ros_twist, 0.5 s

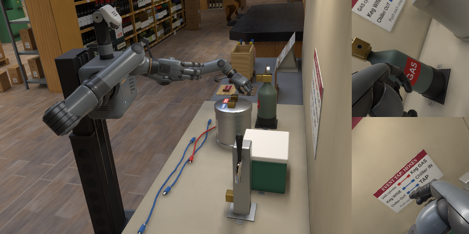R 436 -123 513, 53 82 -23, 82 -56 -13, 96, tips 17 -13 122, 29 106 123, 6 107 125, -18 107 121. L 682 452 149, 39 13 -91, -67 72 -19, 18, tips 17 -23 108, 26 -70 109, 6 -44 75, -13 -40 67. Base. Camera 610 -1354 872, -18 89 -42, 98 16 -9

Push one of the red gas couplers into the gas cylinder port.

right_twist: {linear: {x: 0.000, y: 0.000, z: 0.000}, angular: {x: 0.00, y: 0.00, z: 0.00}}
right_gripper: {position: 0.096}
right_thumb: {thumb_x: 0.000, thumb_y: 0.000, thumb_z: 0.000}
right_index: {index_x: 0.000, index_y: 0.000, index_z: 0.000}
right_middle: {middle_x: 0.000, middle_y: 0.000, middle_z: 0.000}
right_ring: {ring_x: 0.000, ring_y: 0.000, ring_z: 0.000}
left_twist: {linear: {x: 0.008, y: 0.130, z: -0.120}, angular: {x: -0.11, y: -0.06, z: 0.63}}
left_gripper: {position: 0.018}
left_thumb: {thumb_x: 0.000, thumb_y: 0.000, thumb_z: 0.000}
left_index: {index_x: 0.000, index_y: 0.000, index_z: 0.000}
left_middle: {middle_x: 0.000, middle_y: 0.000, middle_z: 0.000}
left_ring: {ring_x: 0.000, ring_y: 0.000, ring_z: 0.000}
cmd_vel: {linear: {x: 0.000, y: 0.000}, angular: {z: 0.000}}
